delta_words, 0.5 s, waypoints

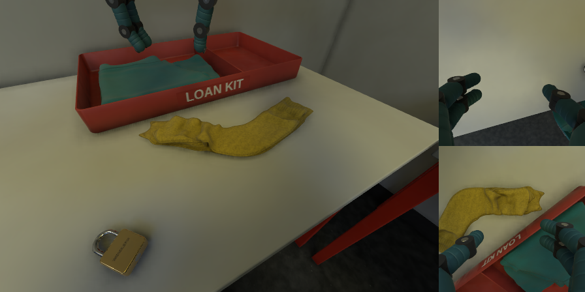R -72 73 291, 0 100 1, -98 0 18, 72, tips 0 -45 145, 12 44 147, -12 44 147. L -371 59 20, -2 98 18, 99 -1 15, 78, tips 0 48 146, 12 -47 147, -12 -47 147. Base. Head -40 45. Camera 1046, 0 71 71, 100 0 0

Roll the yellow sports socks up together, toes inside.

R left 12 down 46 near 3 tipaway 0 close 17t500512499i500490500m500491500 L right 0 open 1t500500500i500500500m500500500 B500500500
